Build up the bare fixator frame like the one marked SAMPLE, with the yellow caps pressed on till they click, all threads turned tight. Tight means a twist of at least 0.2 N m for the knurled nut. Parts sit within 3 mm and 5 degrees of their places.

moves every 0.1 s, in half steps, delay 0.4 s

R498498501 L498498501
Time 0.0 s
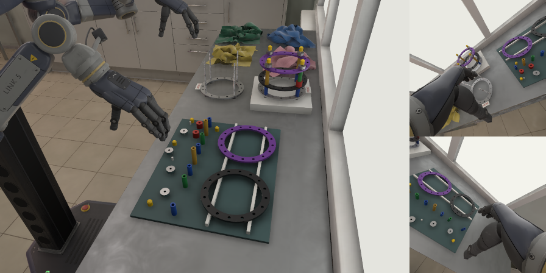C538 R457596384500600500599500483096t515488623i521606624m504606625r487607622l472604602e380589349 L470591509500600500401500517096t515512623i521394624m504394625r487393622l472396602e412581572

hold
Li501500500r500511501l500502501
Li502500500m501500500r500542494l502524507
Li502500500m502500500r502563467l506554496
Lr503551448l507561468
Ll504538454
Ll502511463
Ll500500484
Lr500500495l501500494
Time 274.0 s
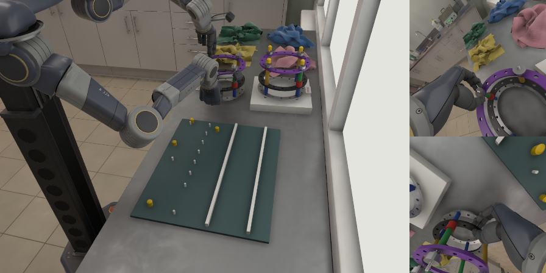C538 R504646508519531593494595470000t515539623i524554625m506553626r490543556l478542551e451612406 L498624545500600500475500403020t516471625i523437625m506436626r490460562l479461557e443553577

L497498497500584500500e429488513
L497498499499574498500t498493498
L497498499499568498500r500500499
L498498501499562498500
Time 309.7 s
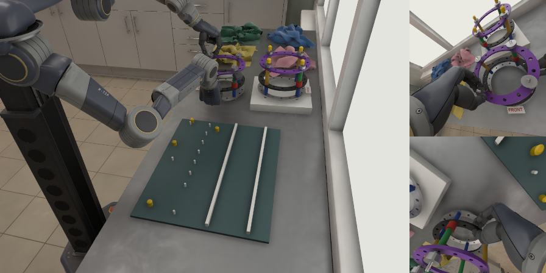C538 R504646507519531593494595470000t515539623i523554625m506553626r490543556l478542551e451612406 L498625545500600500400500493015t522469624i524437625m505441625r490459558l479460553e410550588

Lt495483495i499510497m501508497r500499500
Lt501500500i500501500m500501500r500501500l500501500
Lt500501500i500499500m500499500r500501501l500501501
Lt499502500i500497500m500497500
Lt499503500i500496500m500496500
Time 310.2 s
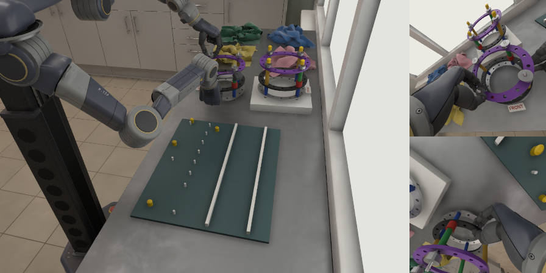C538 R504646507519531593494595470000t515539623i523554625m506553626r490543556l478542551e451612406 L498625545500600500400500500015t522468624i523437625m504440625r490458556l478458551e409549588

Lt497505500i500494500m500493500r500500502l501500502
Lt495505500i501497500m501493500r500501504
Lt495503500m501496500l501501505
Lt496501500m501499500
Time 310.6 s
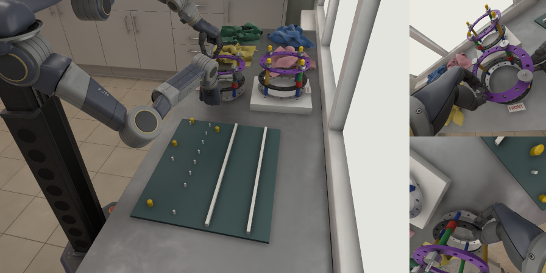C538 R504646507519531593494595470000t515539623i523554625m506553626r490543556l478542551e451612406 L498625545500600500400500501020t523471624i523435625m504437625r490459557l478459552e409549588

Lt497500500m501500500r500500502l500500503
Lr500500502l500500502
Lr500500502l500500502
Lr500500502
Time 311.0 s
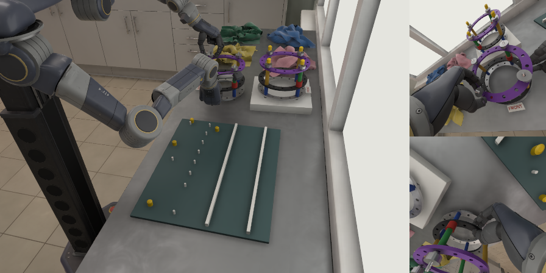C538 R504646508519531593494595470000t515539623i523554625m506553626r490543556l478542551e451612406 L498625545500600500400500501030t518476624i523431625m505431625r490460561l479460555e409549588

Lr500500502
Lr500500502l500501501
Lt500502500i500498500m500497500
hold
L497498499500496500500i500498500
L497494499500492500500
L498492496500484500500
L498492496500472500500
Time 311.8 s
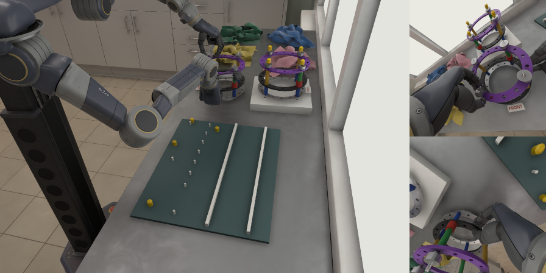C538 R504646508519531593494595470000t515539623i523554625m506553626r490543556l478542551e451612406 L498625545500600500400500501031t515476624i524430625m506430625r490460565l478461560e409549588

L497494497500452500500
L497496499500430500500e562506487
L499498498502426499500
L499502498502442499500
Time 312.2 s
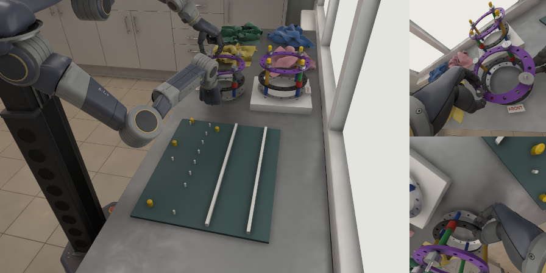C538 R504646508519531593494595470000t515539623i523554625m506553626r490543556l478542551e451612406 L498624545500600500400500494035t515478624i524428625m506428625r490460566l478461560e410549588

L499502498500466500500
L497500499500486500500
hold
hold
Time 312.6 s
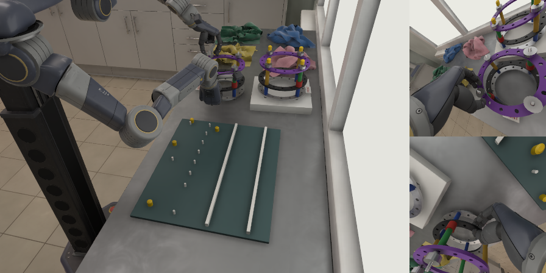C538 R504646508519531593494595470000t515539623i523554625m506553626r490543556l478542551e451612406 L498624545500600500413500450035t515478624i524428625m506428625r490460566l478461560e421551586

hold
Lt500495500i500505500m500505500
hold
Lt500495500i500505500m500505500
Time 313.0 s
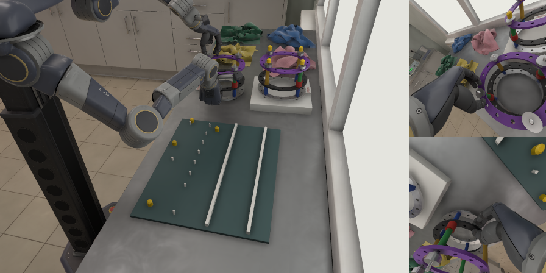C538 R504646508519531593494595470000t515539623i523554625m506553626r490543556l478542551e451612406 L498624545500600500422500437035t515478624i524428625m506428625r490460566l478461560e425552585

Lt500496500i500505500m500505500
Lt500501500i500505500m500505500
Li500505500m500505500
Li500506500m500501500
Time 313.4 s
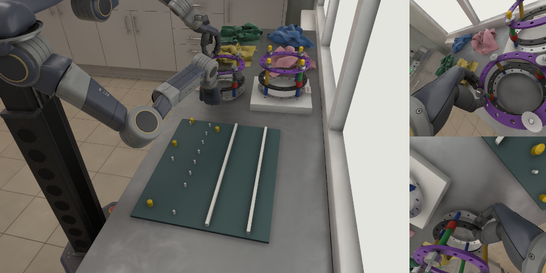C538 R504646508519531593494595470000t515539623i523554625m506553626r490543556l478542551e451612406 L498624545500600500422500437027t515474624i524433625m506432625r490460566l478461560e425552585

Li500506500
Lt501486497i499506498m500507497r500500499l501500499
Lt502475492i498511495m500512494r500500497l501500497
L497500497500510500500i498510495m500511495e496494500
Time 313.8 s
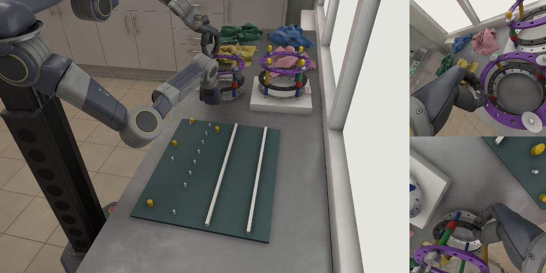C538 R504646508519531593494595470000t515539623i523554625m506553626r490543556l478542551e451612406 L498624545500600500422500437022t515474624i524438626m506437626r490460566l478461560e425552585

L497502499500528500500t502475491i498511495m499512494r500500497l501500497e476492506
L496500500500542500500t501474490i498511495m499513494r500500497l501499497
L497500499502546499500t500471489i497513495m499514494
L497500499502546499500t499468487i497516494m499516493r500500497l500500498
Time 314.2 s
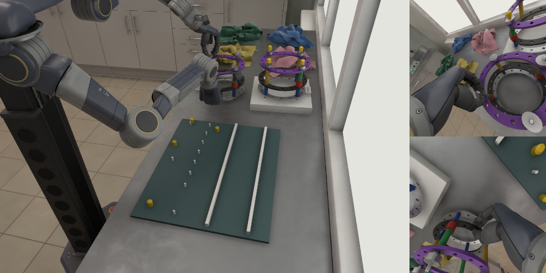C538 R504646508519531593494595470000t515539623i523554625m506553626r490543556l478542551e451612406 L498624545500600500421500438017t516472624i524441625m507438625r490460564l479461558e425552585

L498500496500546500500t498467486i497518493r500499497l500500498e464492507
L498500496500546500500l500500498
L497500497500546500500t496468485i496518492r500499498l500499498
L497500499499536498500t494469486m502515492
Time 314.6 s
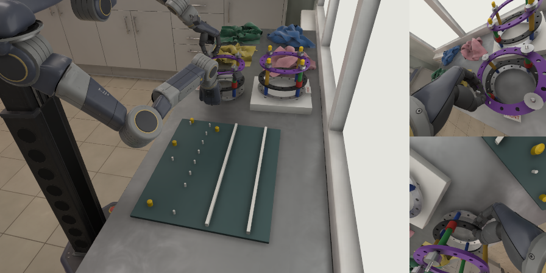C538 R504646508519531593494595470000t515539623i523554625m506553626r490543556l478542551e451612406 L498625545500600500406500465016t519470624i524440625m505439624r490460560l479460555e418551587

L499500498499518498500
Lt492471486i495516493m502517491r499499499l500499499e500496500
Lt491470486i496514494
hold
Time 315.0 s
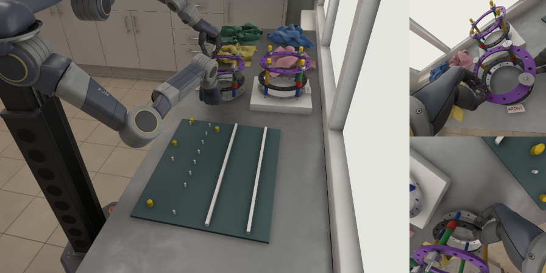C538 R504646508519531593494595470000t515539623i523554625m506553626r490543556l478542551e451612406 L498625545500600500400500497012t523467623i526441625m503440624r491459557l479460552e410549588

Lt495484494i499507497m500509496
Lt501500500i501500500m499501500r501501500l500501500
Lt501501500i500499500m499499500
Lt500502500i500498500m499498500
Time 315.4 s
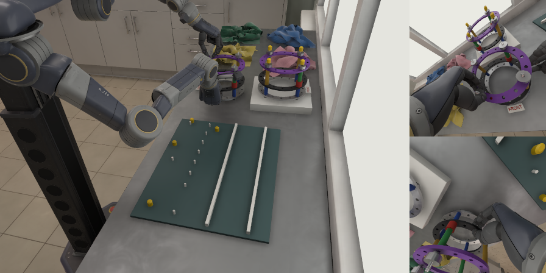C538 R504646508519531593494595470000t515539623i523554625m506553626r490543556l478542551e451612406 L498625545501600500400501502012t521468623i524442624m506438625r490458556l478459551e409548588

Lt499503500i500497500m500497500
Lt497506500i500493500m500494500r500500502l501500502
Lt494506501i500491501m501495500r499499505l501501503
Lt494504501i499493501r499501505l501501506
Ll500501505
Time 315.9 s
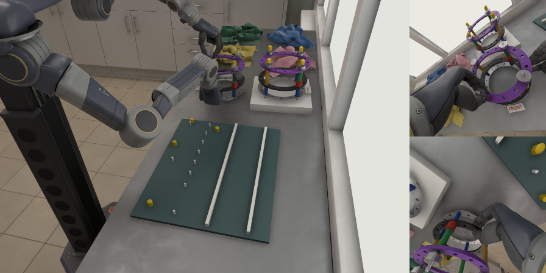C538 R504646508519531593494595470000t515539623i523554625m506553626r490543556l478542551e451612406 L498625545501600500400501502017t523470623i525440625m505437625r491459556l478460551e409548588

Lt498500500i499500500r500500502
Lt499499500r500500502l500500502
Lr500500502l500500502
Lt499500500r500500502
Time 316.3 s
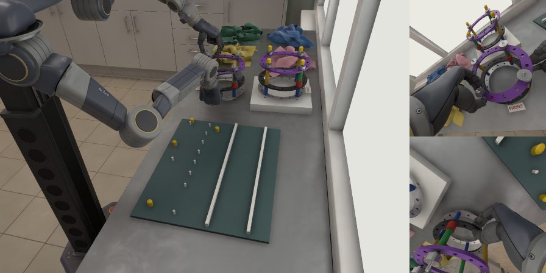C538 R504646508519531593494595470000t515539623i523554625m506553626r490543556l478542551e451612406 L498625545500600500400500502030t518476624i525431625m506431625r490459561l479461555e409548588

Lr500500502
hold
L497490499t500503500i500497500m500497500
L497476499500496500500r500500501
L498456496500492500500t500502500e497500499
L502438488500488500500e500500500
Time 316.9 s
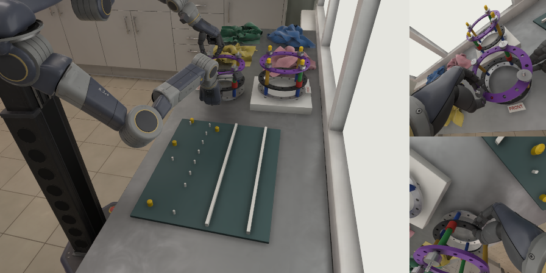C538 R504646508519531593494595470000t515539623i523554625m506553626r490543556l478542551e451612406 L498625545500600500400500502030t515476624i524431625m506431625r490460565l478461559e409548588

L511442476500480500500e529504496
L526464454500472500500e569514493
L537486439500468500500e600526484
L542496435500466500500e613518469
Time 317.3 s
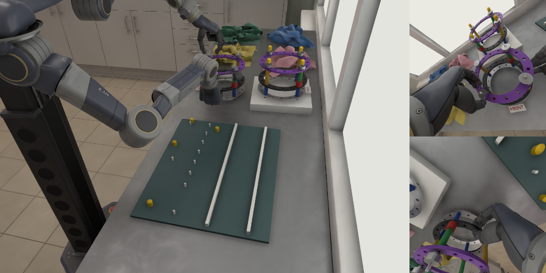C538 R504646508519531593494595470000t515539623i523554625m506552626r490543556l478542551e451612406 L498620545500600500400500499035t515478624i524428625m506428625r490460566l478461559e408547588

L542498435500466500500e613516459
L539498433500466500500e609514449
L538498436500466500500e602506439
L537498439502468499500e590498436
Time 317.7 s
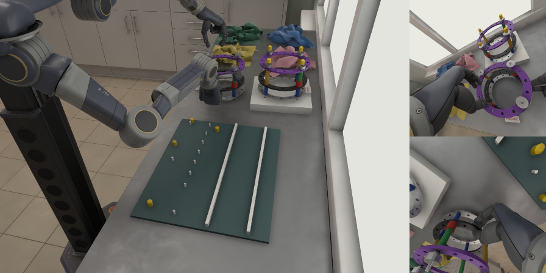C538 R504646508519531593494595470000t515539623i523554625m506553626r490543556l478542551e451612406 L503611536500600500402500479035t515478624i524428625m506428625r490460566l478461559e421550586

L532500443500472500500e577500435
L525500452500476500500
L517508469500480500500
L508518483502486499500
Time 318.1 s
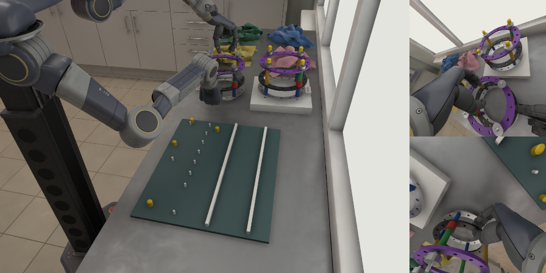C538 R504646508519531593494595470000t515539623i523554625m506553626r490543556l478542551e451612406 L513611522500600500411500455035t515478624i524428625m506428625r490460566l478461559e444552575

L503518492500472500500
L498510496499442498500e538512451
L497504497500422500500e543510438
L498502496500416500500e540494431
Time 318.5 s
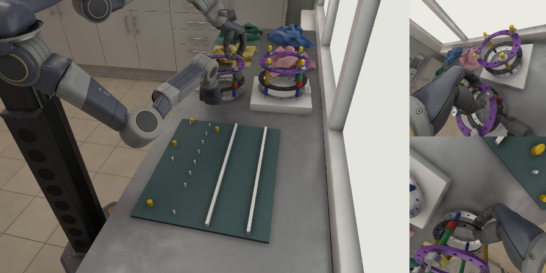C538 R504646508519531593494595470000t515539623i523554625m506553626r490543556l478542551e451612406 L519612512500600500421500439035t515478624i524428625m506428625r490460566l478461559e457553563

Rt501525489 L498500496500426500500e530470433
L497498499502442499500e520466444
L496496500500462500500e512478462
L497498499500482500500
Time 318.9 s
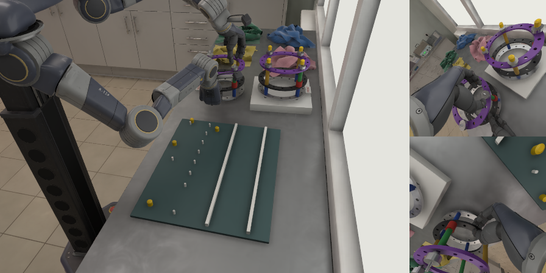C538 R504646508519531593494595470000t515539623i523554625m506553626r490543556l478542551e451612406 L520615512500600500450500413035t515478624i524428625m506428625r490460566l478461559e464555554

hold
hold
L497498499
L496508500e499496498
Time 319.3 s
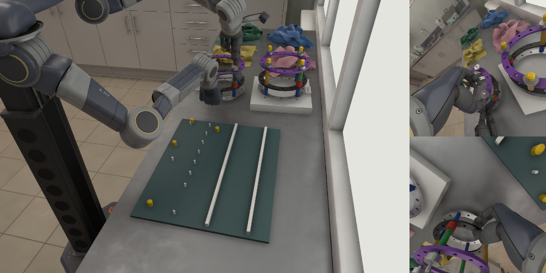C538 R504646508519531593494595470000t515539623i523554625m506553626r490543556l478542551e451612406 L520616511500600500493500400035t515478624i524428625m506428625r490460566l478461559e469549543

L494526502e501494493
L496534502e503502492
L498530501e505514496
L497520499e502510499
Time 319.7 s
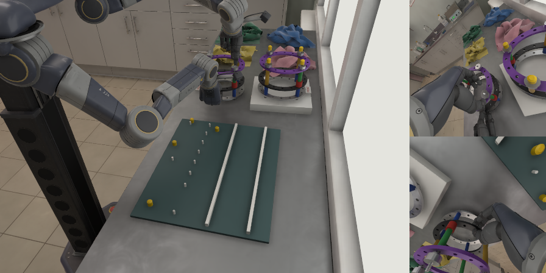C538 R504646508519531593494595470000t515539623i523554625m506553626r490543556l478542551e451612406 L520616512500600500495500400035t515478624i524428625m506428625r490460566l478461559e469549542

L497510499
hold
hold
hold
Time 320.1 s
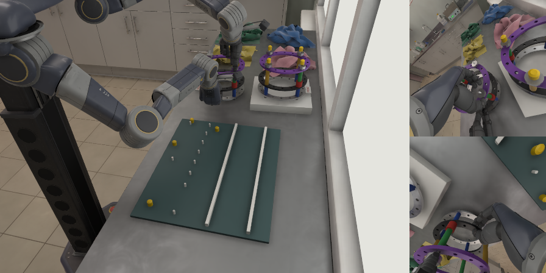C538 R504646508519531593494595470000t515539623i523554625m506553626r490543556l478542551e451612406 L520623512500600500495500400035t515478624i524428625m506428625r490460566l478461559e469550541

Lt500495500i500505500m500505500
hold
Lt500495500i500505500
Lt500496500i500505500m500505500
Lt500496500i500505500
Lt500501500i500505500m500505500
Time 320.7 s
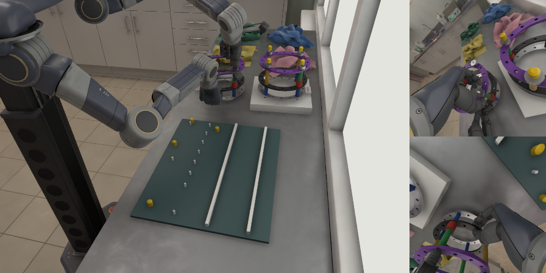C538 R504646508519531593494595470000t515539623i523554625m506553626r490543556l478542551e451612406 L519624512500600500495500400034t515478624i524429625m506429625r490460566l478461559e470550541

Li500505500m500505500
Li500500499m500502500
Lt500493499i500502499m500500499r500500499
Lt500490498i499502499m500500499r500500497l501500497
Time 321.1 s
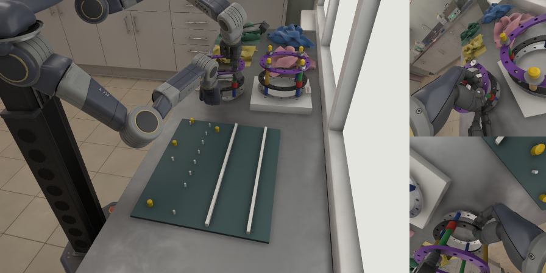C538 R504646508519531593494595470000t515539623i523554625m506553626r490543556l478542551e451612406 L519624512500600500495500400022t515473625i524436625m506435625r490460566l478461559e470550541

L497498497500524500500m500501499
L497498499500568500500i499503499m500503499r500500497
L498498501500596500500t500494499r500500497l500500498e463470561
L496498502500604500500i500504499l500500498
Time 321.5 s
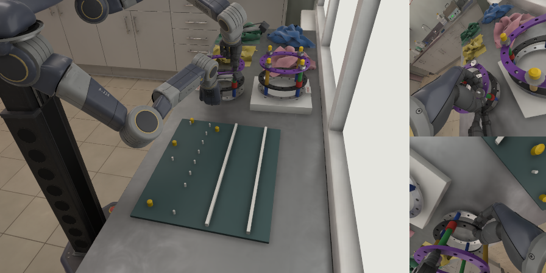C538 R504646508519531593494595470000t515539623i523554625m506553626r490543556l478542551e451612406 L519624512500600500495500400022t515474624i524438625m506438625r490460566l478461559e470550541

L496498500500606500500r500499497l500499498
L496498500500606500500e437532596
L497498499499602498500
L498498501499598498500r500499499l500499498
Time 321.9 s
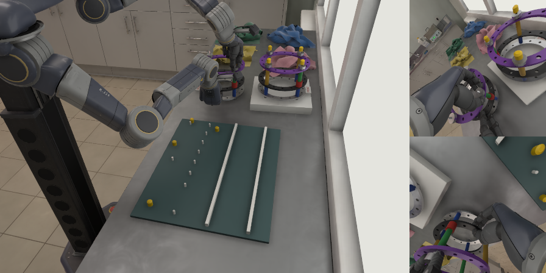C538 R504646508519531593494595470000t515539623i523554625m506553626r490543556l478542551e451612406 L520624512500600500454500411019t516472624i523438625m506437625r490460562l479461556e465546549

L498498501500592500500
L497498499498580501500e458512535
L497498499497570499500
L499498498499566498500
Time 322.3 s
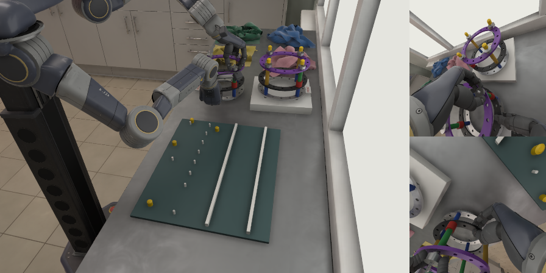C538 R504646508519531593494595470000t515539623i523554625m506553626r490543556l478542551e451612406 L519624512499600500404500471019t516471624i524437625m506437625r490459560l479460554e452549568

L500498500499564498500
L500498500498564501500e500554506
L499498498500564500500
L497498499500572500500e519554490
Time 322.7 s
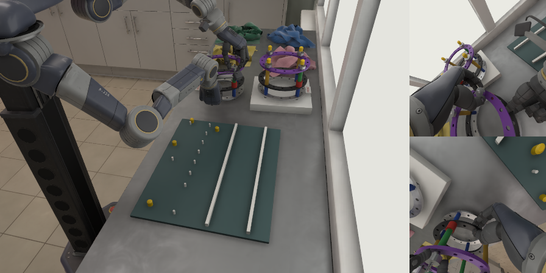C538 R504646508519531593494595470000t514539623i523553625m506552626r490543556l478542551e451612406 L519624512500600501406500533019t516471624i524437625m506437625r490459559l478459553e442552577

L497498499500582500500
L499498498500592500500
L497500499500600500500e568524441
L497500499502604499500t498495498r499499499
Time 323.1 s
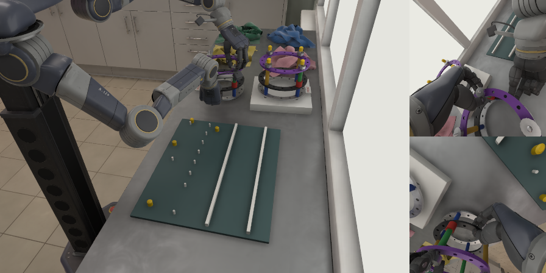C538 R504646508519531593494595470000t515539623i523554625m506553626r490543556l478542551e451612406 L519624512500600500432500573019t516471624i524437625m506437625r490459559l478459553e441563579

L497498497502606499500
L497500497502606499500e580486397
L497498497502606499500
L497496497502586499500
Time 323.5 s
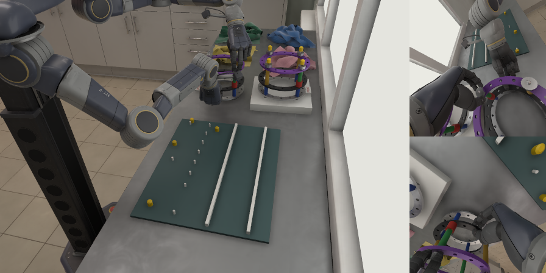C538 R504646508519531593494595470000t515539623i523554625m506553626r490543556l478542551e451612406 L519624512500600499493501600019t516471624i524437625m506437625r490459559l478459553e451572571

L497496497502544499500
hold
hold
hold
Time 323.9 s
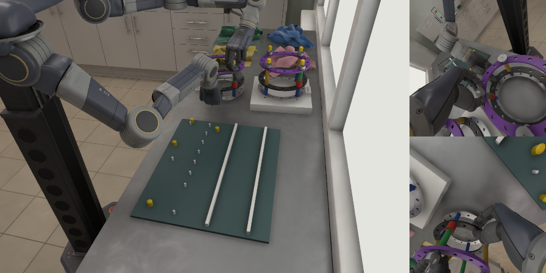C538 R504646508519531593494595470000t515539623i523553625m506552626r490543556l478542551e451612406 L519624512500600499567501575019t516471624i524437625m506437625r490458558l478459552e467570550

L497498499
Lt499497500i499502500m500501500
Lt500499500i500501500m500501500
L497496499500496500500t500502500i500499500m500499500
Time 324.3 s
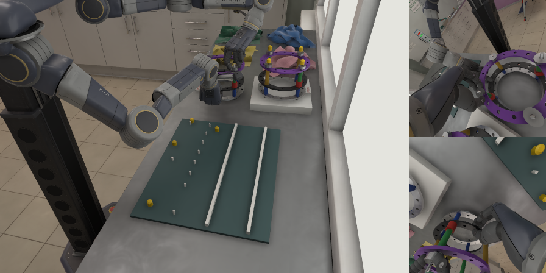C538 R504646508519531593494595470000t515539623i523554625m506553626r490543556l478542551e451612406 L519624512500600499580500560019t515471624i524437625m506437625r490458558l478459552e470569544

L497492499500492500500t500503500i500498500m500497500
L497490499500484500500t500504500i500496500m500496500
L496486500500474500500t500505500i500492500m500493500r500501502l500501501e489492524
L495486498500452500500i500493499r500500503l501502503
L497492499502422499500i499496500r500500504l501502503
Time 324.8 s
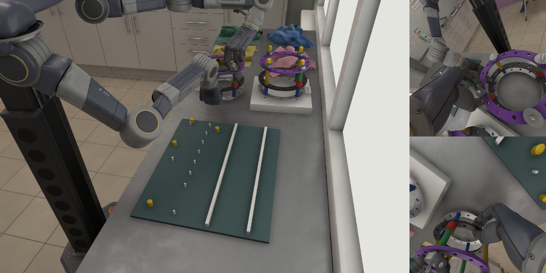C538 R504646508519531593494595470000t515539623i523554625m506553626r490543556l478542551e451612406 L520623512500600499578500562022t515473624i524436626m506436625r490458558l478459552e470569544

L497498499500400500500r500500504l501502503e435512593
L496498500497394499500m500499500r500500502l500500502
L495498498499392498500r500500502l500500502
L497498497500392500500r500500502e426486566
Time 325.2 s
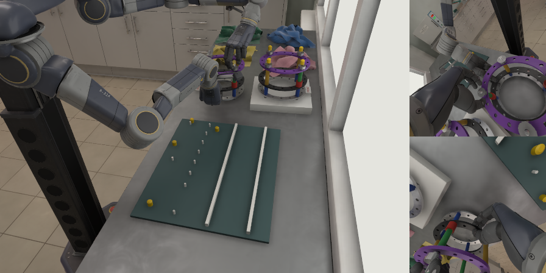C538 R504646508519531593494595470000t515539623i523554625m506553626r490543556l478542551e451613406 L520621512500600500557500582034t515477624i524428625m506429625r490459560l479460554e467568551

L498498496497400499500l500500502e442460548
L498498496497414499500e462438527
L497498497499424498500r500501501
L497498497500430500500l501500501
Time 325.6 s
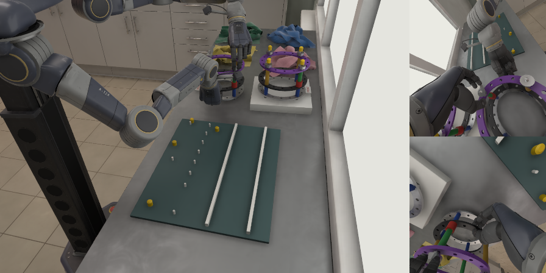C538 R504646508519531593494595470000t515539623i523554625m506553626r490543556l478542551e451612406 L519621512500600501480499598035t515478624i523428626m506428625r490459564l478461557e451570571

L497500497500432500500r500501501e498454494
L496500495500434500500e509492492
L497500497498434501500e516510491
L499498498500428500500
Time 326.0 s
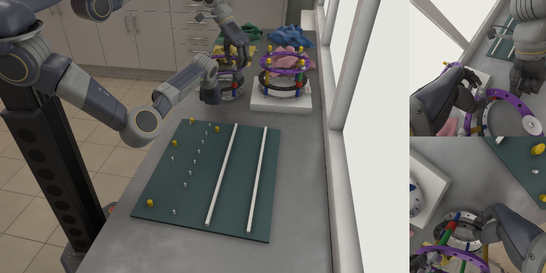C538 R504646508519531593494595470000t515539623i523554625m506553626r490543556l478542551e451612406 L519621513500600500425500567035t515478624i523428626m506428625r490459565l478461559e441557578

L499496498499422498500
L501496497499414498500
L499498498500402500500e567496439
L498498496500394500500
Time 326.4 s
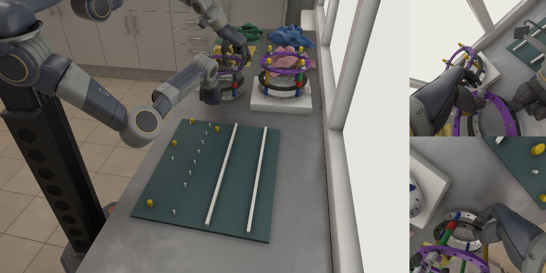C538 R504646508519531593494595470000t515539623i523554625m506553626r490543556l478542551e451612406 L519621512499600500403499522035t515478624i523428626m506428625r490460566l479461560e442552577

L499498498502392499500e573508417
L497500499501392502500
L497500497501392502500e557524415
L495506498501406502500e544518425
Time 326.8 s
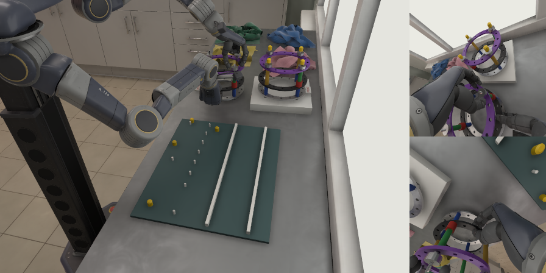C538 R504646508519531593494595470000t515539623i523554625m506553626r490543556l478542551e451612406 L519621512500600499410500455035t515478624i523428626m506428625r490460566l479461560e452551568

L497512497501432502500e528504443
L497514497501460502500e514500466
L497506499500484500500e509504481
L496500500
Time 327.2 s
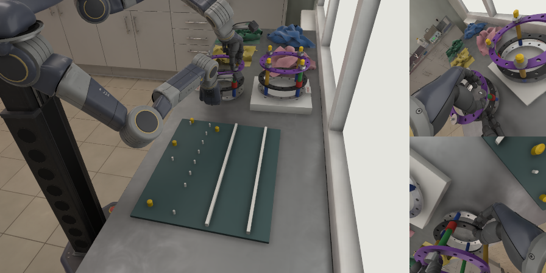C538 R504646508519531593494595470000t515539623i523553625m506552626r490543556l478542551e451612406 L520621512501600500470500405035t515478624i523428626m506428625r490460566l479461560e466554551

hold
hold
Lt500496501i500506500m500505500
hold
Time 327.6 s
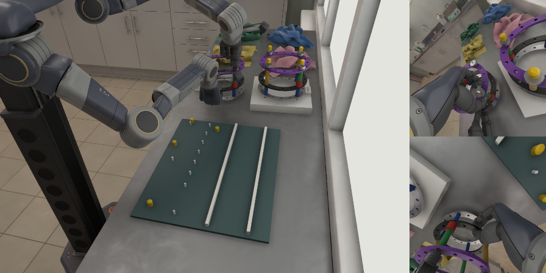C538 R504646508519531593494595470000t515539623i523554625m506553626r490543556l478542551e451612406 L520624512500600500495500400035t515478624i523428626m506428625r490460566l479461560e470555543

Lt500496500i500507500m500505500
Lt500494500i500507500m500505500
Lt500494500i500507500m500505500
Lt500498500i500507500m500505500
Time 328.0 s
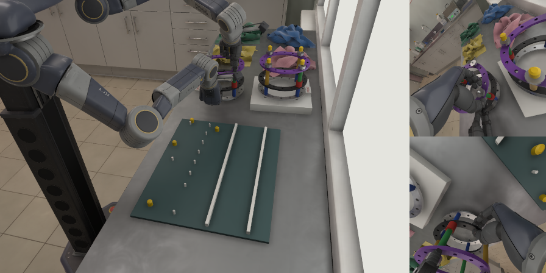C538 R504646508519531593494595470000t515539623i523554625m506553626r490543556l478542551e451612406 L519624512500600500495500400031t515476625i523431626m506430626r490460566l479461560e470555543

Lt500501499i500502499m500506500
Lt500494498i499505498m500502499
Lt501489498i499506498r500500497l500499498
Lt501490498i499505498l501500497
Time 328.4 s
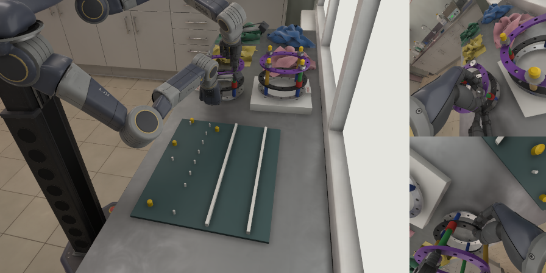C538 R504646508519531593494595470000t515539623i523554625m506553626r490543556l478542551e451612406 L519624512500600500495500400021t515472625i524437627m506436626r490460566l479461560e470555543

L499498498500520500500i499505499m500502499r500500497
L497498499500562500500r500500497l501500497
L498498501500594500500r500500497e465472561
L498498501500604500500
